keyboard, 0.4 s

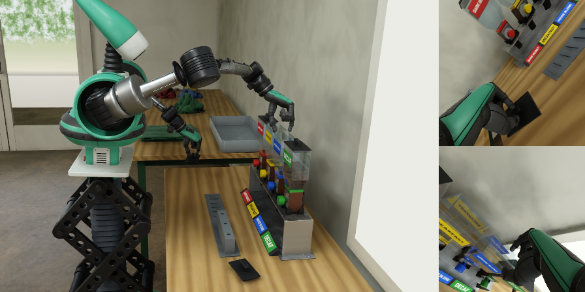R 230 356 1365, 6 94 -32, 99 -2 15, 24, tips 15 19 125, 15 73 126, 6 43 74, -10 40 66, -21 39 59. L -108 597 1765, 1 98 20, -100 0 5, 3, tips 15 -33 124, 16 -57 126, 7 -45 63, -10 -42 56, -22 -42 51. Base. Camera 1484, 1 30 95, 100 -2 0

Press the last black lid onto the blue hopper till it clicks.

R> a59 f2 s54 i1 q2 j1 x12 thumb 0 5 -1 index 1 -6 -1 L> d58 r66 s36 q2 x3
